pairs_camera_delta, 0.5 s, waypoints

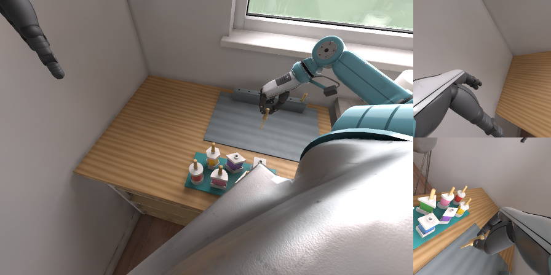R 205 -89 606, 0 59 81, -100 -3 2, 0, tips 15 36 124, 16 58 125, 7 45 63. L -266 -137 300, 0 59 81, 64 62 -45, 96, tips 15 12 123, 21 -106 124, 4 -106 125. Base. Head -40 54. Camera 661, 0 -59 -81

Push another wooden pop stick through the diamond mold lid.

R: position x=-71 y=+63 z=-50 rotation rx=-0.2 ry=-20.6 rz=-26.8 grip=-1 thumb thumb_x=+1 thumb_y=+8 thumb_z=-3 index index_x=+2 index_y=-8 index_z=-3 middle middle_x=+0 middle_y=-1 middle_z=+1 | L: position x=+0 y=+0 z=+0 | base forward=+0 left=+0 turn_left=+0.0 | head pan=+0.1 tilt=-0.1
